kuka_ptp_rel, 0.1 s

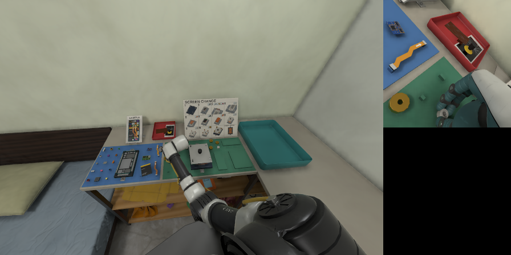R joints 24 -2 77 -9 -63 12, 579 -237 15, 0 0 -100, 98 -18 0, 6, tips 15 35 125, 25 55 126, 6 57 126, -10 40 60, -21 39 54. Torso joints 388. Base. Head -32 40. Camera 71 -47 696, 64 -40 -65, -52 -85 1

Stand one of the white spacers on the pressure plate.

PTP_REL {A1 -0.39, A2 0.08, A3 0.88, A4 0.12, A5 -0.47, A6 -0.12}
GRIP(0.0)
SET_ring({ring_x 0.1, ring_y 0.8, ring_z -1.4})
